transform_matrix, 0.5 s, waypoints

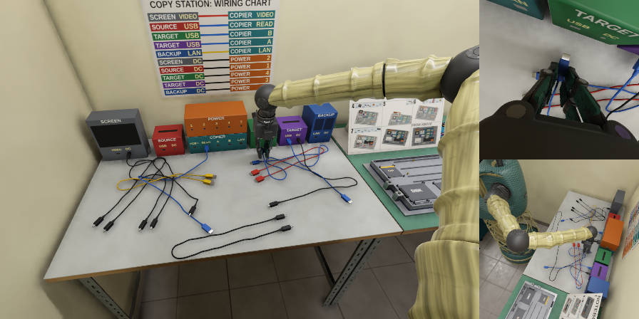R 788 -341 849, 7 -2 -100, -18 -98 1, 15. Base. Head -18 40. Camera 131 -28 1412, 73 -24 -64, -31 -95 0
matrix: 0.982 -0.179 0.067 0.788 -0.178 -0.984 -0.021 -0.341 0.069 0.009 -0.998 0.849; gripper: 0.015
base: 0.000 0.000 0.000
head: -0.320 0.699

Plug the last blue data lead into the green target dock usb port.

matrix: 0.980 -0.186 0.064 0.820 -0.185 -0.982 -0.021 -0.346 0.067 0.009 -0.998 0.849; gripper: 0.005
